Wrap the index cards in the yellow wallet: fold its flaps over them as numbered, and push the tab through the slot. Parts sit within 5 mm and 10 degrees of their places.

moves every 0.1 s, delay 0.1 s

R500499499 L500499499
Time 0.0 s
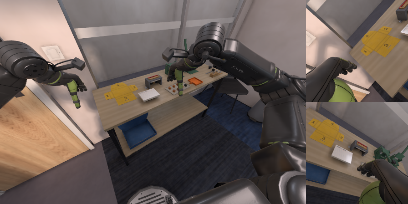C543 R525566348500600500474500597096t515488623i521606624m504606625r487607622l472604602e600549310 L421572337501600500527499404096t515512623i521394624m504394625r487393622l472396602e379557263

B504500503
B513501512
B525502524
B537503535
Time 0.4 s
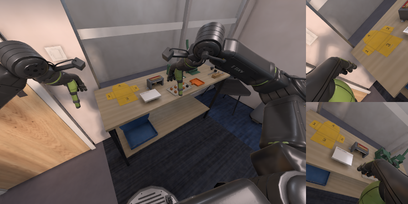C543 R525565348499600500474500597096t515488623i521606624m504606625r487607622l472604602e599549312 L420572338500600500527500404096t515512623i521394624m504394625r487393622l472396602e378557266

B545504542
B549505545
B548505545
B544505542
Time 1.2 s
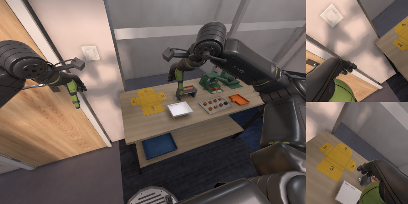C544 R526566347500600499474501597096t515488623i521606624m504606625r487607622l472604602e601548308 L421573336501600499527499404096t515512623i521394624m504394625r487393622l472396602e380557262

hold
hold
hold
hold
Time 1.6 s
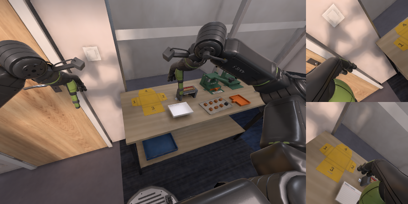C543 R525565348500600500474500597096t515488623i521606624m504606625r487607622l472604602e600549311 L420572337501600500527500404096t515512623i521394624m504394625r487393622l472396602e379557264

hold
hold
hold
hold
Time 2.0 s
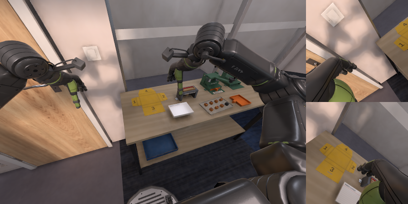C543 R525566347500600500474500597096t515488623i521606624m504606625r487607622l472604602e600549310 L421573337501600499527499404096t515512623i521394624m504394625r487393622l472396602e379557263

hold
Rt500499500i500501500
Rt500494498i500507497m500504498r500502499
Rt500486493i500514492m500512493r500508496l500504497
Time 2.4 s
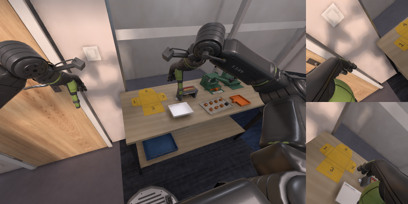C543 R525566348500600500474500597096t515487623i521606624m504607625r487607621l472604602e600549310 L420572337501600500527499404096t515512623i521394624m504394625r487393622l472396602e379557264

Rt500481487i500521486m500519487r500514491l499511492
Rt501482486i500519485m500519486r500515489l499515488
Rt498489491m500513490r500515488l498515486
Rt500495496r500511491
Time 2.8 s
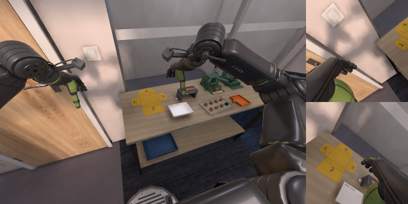C543 R525566348500600500474500597096t515465609i521628609m504628610r487624610l471618591e600549310 L421572337501600500527499404096t515512623i521394624m504394625r487393622l472396602e379557264

Rt500498498i500502498m500502498
Rt501499498l499504496
hold
Rl499504495 Li498500500m500512501r500507501l500501500
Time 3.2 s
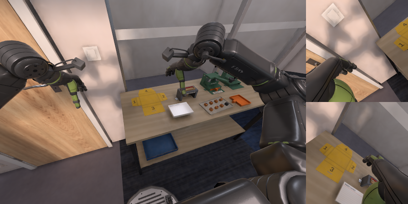C543 R525566348500600500474500597096t515463606i521630607m504630608r487630605l470622587e600549310 L421572337501600500527499404096t515512623i521394624m504394625r487393622l472396602e379557263

Rl499503496 Li496500500m500543488r500533498l502518507
Li495500500m501558464r502561474l505549500
Lm502544455r502555453l507562474
Li498500500m502520466r504530452l505543455
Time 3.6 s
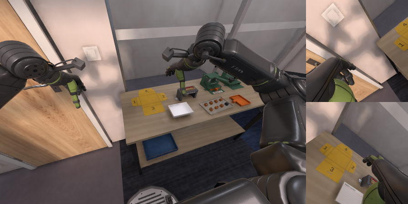C543 R525566348500600500474500597096t515463606i521630607m504630608r487630605l470623586e600549310 L421572337501600500527499404074t515512623i516395624m505452593r489453597l475446602e379557264

Lm501505485r502507473l503515461
Lm501502493l501500480
Lm500500495r500500494
Ll501500497
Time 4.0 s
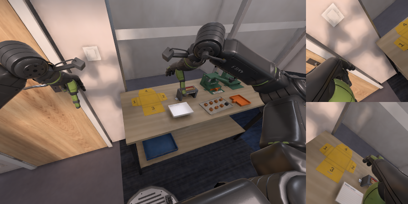C543 R525566348500600500474500597096t515463606i521630607m504630608r487630605l470623586e600549310 L421572337501600500527499404072t515512623i515395624m506457576r490460569l479461561e379557264

R498500498499500502500 Ll500500498
R495501497497500504500
R492502495495501507500
R488502493493502511500
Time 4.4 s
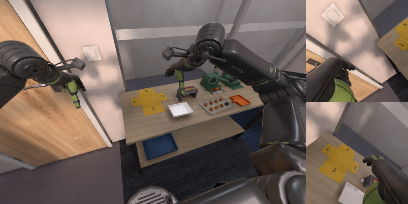C543 R523567347494600495475503597096t515463606i521630607m504630608r487630605l470623586e600550310 L421572337501600500527499404072t515512623i515395624m506456574r490460566l479461559e379557264

R484502492491503514500e501503499
R481501490488503517500e503504498
R479499488485504520500e504506497
R477496487482506523500e504508497
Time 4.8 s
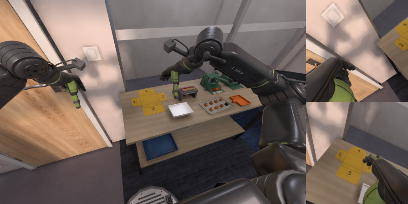C543 R514567342468593479478514596096t515463606i521630607m504630608r487630605l470623586e602552309 L420572337501600500527499404072t515512623i515395624m506456574r490460566l479461559e379557263

R475492486479508525500e504508497
R474486486475510527500e504508497
R475481487471512529500e503510497
R477478490469513528500e503508497
